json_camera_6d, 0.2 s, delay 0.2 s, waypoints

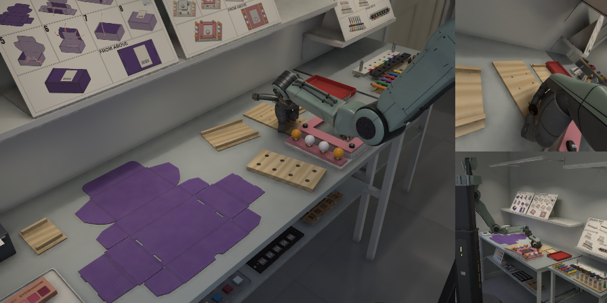R 196 -85 1560, 2 82 58, 26 -56 78, 10, tips 22 35 128, 24 77 130, 8 51 86, -13 49 76. Base. Camera 1623, -2 -82 -57
{"arm": {"position": [0.196, -0.085, 1.560], "rotation": [-0.966, -0.131, 0.224, 0.258, -0.564, 0.784], "gripper": 0.010, "thumb": [0.022, 0.035, 0.128], "index": [0.024, 0.077, 0.130], "middle": [0.008, 0.051, 0.086], "ring": [-0.013, 0.049, 0.076]}, "base": [0.000, 0.000, 0.000]}

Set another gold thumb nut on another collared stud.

{"arm": {"position": [0.197, -0.085, 1.560], "rotation": [-0.963, -0.136, 0.233, 0.269, -0.563, 0.782], "gripper": 0.000, "thumb": [0.023, 0.038, 0.127], "index": [0.025, 0.072, 0.129], "middle": [0.008, 0.051, 0.082], "ring": [-0.013, 0.049, 0.074]}, "base": [0.000, 0.000, 0.000]}
